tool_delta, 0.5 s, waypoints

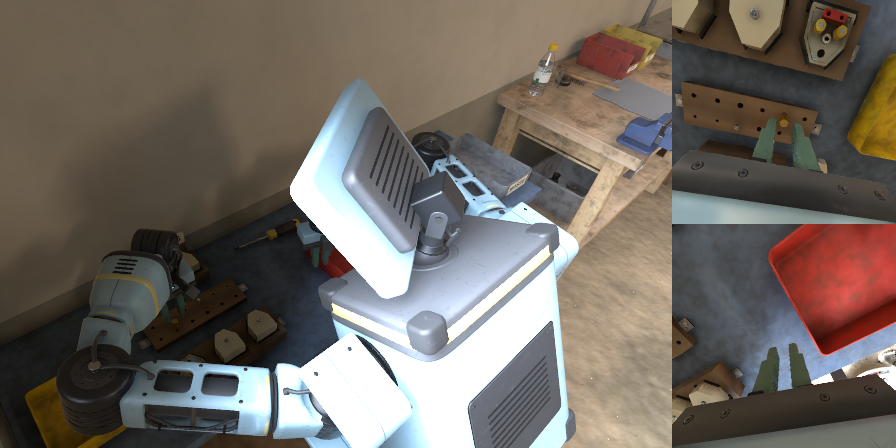R 24 875 805, 0 100 -1, 92 0 40, 15. L -297 889 637, 1 100 -1, -75 0 -66, 22. Base. Camera 973, 5 68 73, 100 -7 0

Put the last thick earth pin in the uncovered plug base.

R500500500 L496500509499499500500
